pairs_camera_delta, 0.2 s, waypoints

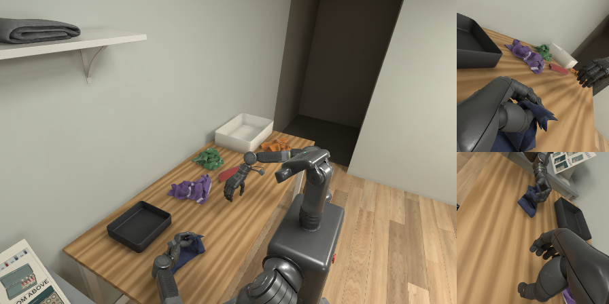R 40 238 1424, -4 86 50, -76 30 -58, 59, tips 15 10 124, 21 84 126, 4 84 125, -13 84 122, -28 86 109. L -156 403 1237, 80 4 59, 51 46 -73, 0, tips 14 -55 118, 28 -52 124, 4 -62 127, -12 -52 121, -28 -54 109. Base. Camera 1052, 5 -86 -50

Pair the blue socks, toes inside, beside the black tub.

R: position x=+0 y=+0 z=+0 grip=-1 thumb thumb_x=+0 thumb_y=+0 thumb_z=+0 index index_x=+0 index_y=+0 index_z=+0 middle middle_x=+0 middle_y=+0 middle_z=+0 ring ring_x=+0 ring_y=+0 ring_z=+0 little little_x=+0 little_y=+0 little_z=+0 | L: position x=-4 y=+4 z=-1 rotation rx=+1.0 ry=-1.3 rz=-2.6 thumb thumb_x=+6 thumb_y=-22 thumb_z=-16 index index_x=-8 index_y=+14 index_z=-7 middle middle_x=+1 middle_y=+16 middle_z=-7 ring ring_x=+0 ring_y=+0 ring_z=+1 little little_x=+0 little_y=+0 little_z=+0 | base forward=+0 left=+0 turn_left=+0.0
